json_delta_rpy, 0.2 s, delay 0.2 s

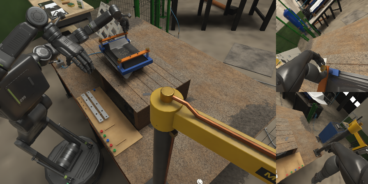R 431 71 639, 0 0 -100, 100 0 0, 96, tips 15 -12 123, 21 106 124, 4 106 125, -13 107 122, -28 104 102. L 299 836 394, -1 0 -100, -3 -100 0, 18, tips 17 -31 124, 24 -63 125, 6 -64 124, -10 -42 56, -22 -42 51. Base. Camera 885 -399 1090, -27 63 -73, 94 33 -5

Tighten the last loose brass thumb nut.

{"left": {"position": {"x": 0.2, "y": -0.4, "z": -0.5}, "rotation": {"roll": -0.1, "pitch": 0.0, "yaw": -7.0}, "grip": 0.04, "thumb": {"thumb_x": -0.3, "thumb_y": -1.0, "thumb_z": 0.0}}}
